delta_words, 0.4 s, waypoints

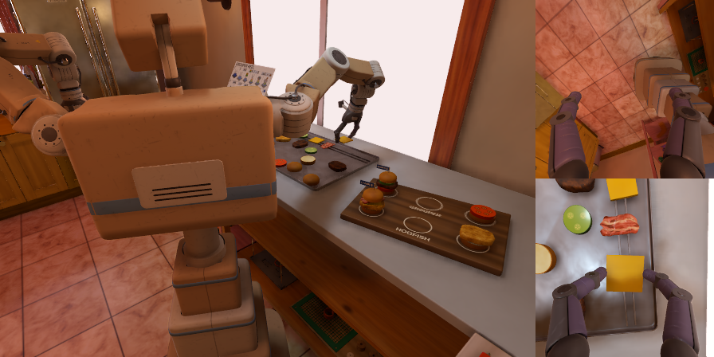R 300 496 1216, -17 94 30, 87 0 50, 52, tips 0 -34 146, 0 34 146. L -632 362 968, 0 100 0, 99 0 13, 126, tips 0 75 146, 0 -74 147. Base. Camera 572, -3 49 87, 100 5 0

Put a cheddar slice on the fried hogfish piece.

R right 30 up 39 near 98 cw 25 close 14t500504499i500494499 L left 1 tipaway 0 B500500500
